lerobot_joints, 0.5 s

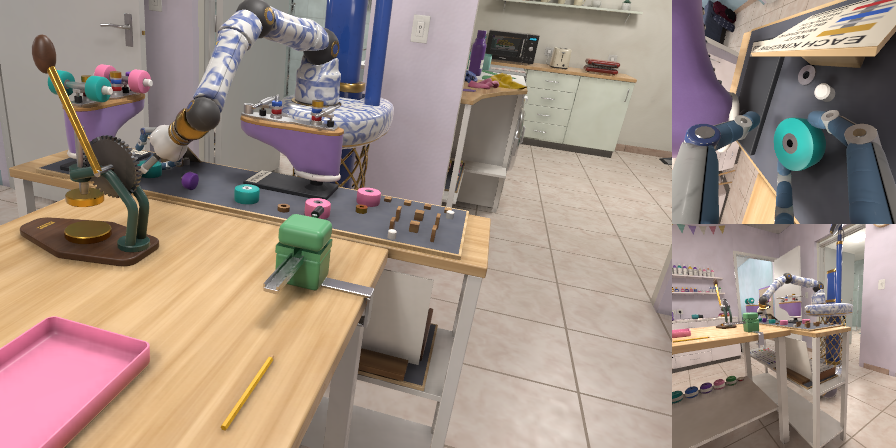R joints 13 71 15 64 -68 77 -44, 592 -242 825, -20 -76 -62, 16 60 -79, 63, tips 0 -39 148, 35 19 148, -34 21 148. Torso joints 542. Base. Camera 1678 587 1246, -88 -26 -39, -32 94 10
{"j1.pos": 12.8, "j2.pos": 71.2, "j3.pos": 14.6, "j4.pos": 64.5, "j5.pos": -68.3, "j6.pos": 76.9, "j7.pos": -44.1, "grip.pos": 45, "thumb_x.pos": 0.0, "thumb_y.pos": -39.4, "thumb_z.pos": 147.8, "index_x.pos": 34.7, "index_y.pos": 19.3, "index_z.pos": 147.9, "middle_x.pos": -34.4, "middle_y.pos": 20.5, "middle_z.pos": 147.6, "t1.pos": 542.0, "forward.pos": 0.0, "left.pos": 0.0, "turn_left.pos": 0.0}

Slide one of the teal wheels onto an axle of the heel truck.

{"j1.pos": 12.9, "j2.pos": 68.4, "j3.pos": 14.7, "j4.pos": 66.5, "j5.pos": -67.6, "j6.pos": 77.2, "j7.pos": -43.8, "grip.pos": 33, "thumb_x.pos": 0.0, "thumb_y.pos": -35.5, "thumb_z.pos": 146.1, "index_x.pos": 25.4, "index_y.pos": 20.1, "index_z.pos": 145.7, "middle_x.pos": -24.3, "middle_y.pos": 19.6, "middle_z.pos": 145.8, "t1.pos": 541.9, "forward.pos": 0.1, "left.pos": 0.0, "turn_left.pos": 0.0}
